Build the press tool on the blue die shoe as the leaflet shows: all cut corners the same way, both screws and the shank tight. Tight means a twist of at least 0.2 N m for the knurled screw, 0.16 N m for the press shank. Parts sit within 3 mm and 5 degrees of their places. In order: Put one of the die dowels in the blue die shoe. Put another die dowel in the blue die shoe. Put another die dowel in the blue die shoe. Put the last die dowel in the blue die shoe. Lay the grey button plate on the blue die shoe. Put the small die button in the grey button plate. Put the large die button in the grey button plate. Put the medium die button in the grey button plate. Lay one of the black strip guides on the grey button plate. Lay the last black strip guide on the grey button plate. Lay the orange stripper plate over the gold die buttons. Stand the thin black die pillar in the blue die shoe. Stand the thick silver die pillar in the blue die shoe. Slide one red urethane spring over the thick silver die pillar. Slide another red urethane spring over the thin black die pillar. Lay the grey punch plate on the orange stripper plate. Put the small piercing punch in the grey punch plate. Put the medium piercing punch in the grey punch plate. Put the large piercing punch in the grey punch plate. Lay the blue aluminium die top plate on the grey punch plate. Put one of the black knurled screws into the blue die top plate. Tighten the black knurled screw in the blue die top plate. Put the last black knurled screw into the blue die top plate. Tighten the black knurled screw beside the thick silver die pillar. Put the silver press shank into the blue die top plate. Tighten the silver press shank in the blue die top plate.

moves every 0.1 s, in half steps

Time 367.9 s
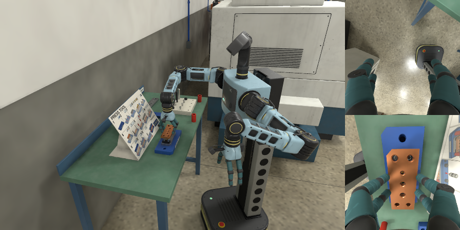C528 R489697567501600501403501525051t519467630i519534631m481534631r481467631e511630639 L553666437500600500482500598112t519566631i519434631m481434631r481566631e624641444

hold
hold
hold
hold
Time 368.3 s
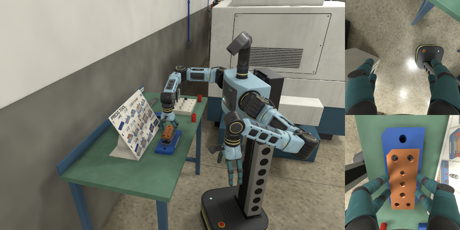C528 R489698566501600500403501525051t519467630i519534631m481534631r481467631e511630639 L553666437500600500482500598112t519566631i519434631m481434631r481566631e624641444

hold
R502494506
R500494507
hold
